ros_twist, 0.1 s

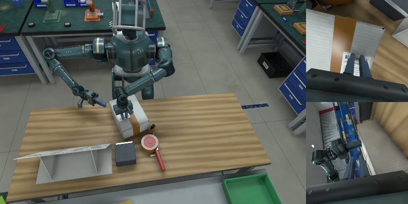R 389 -189 144, 53 84 -9, -7 -6 -100, 13. L 476 -59 118, 7 2 -100, 37 -93 0, 14. Base. Camera 1172 9 1167, -61 10 -79, 9 99 5

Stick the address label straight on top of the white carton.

right_twist: {linear: {x: 0.000, y: 0.000, z: 0.000}, angular: {x: 0.00, y: 0.00, z: 0.00}}
right_gripper: {position: 0.013}
left_twist: {linear: {x: 0.000, y: -0.008, z: 0.076}, angular: {x: 0.00, y: 0.00, z: 0.00}}
left_gripper: {position: 0.014}
cmd_vel: {linear: {x: 0.000, y: 0.000}, angular: {z: 0.00}}
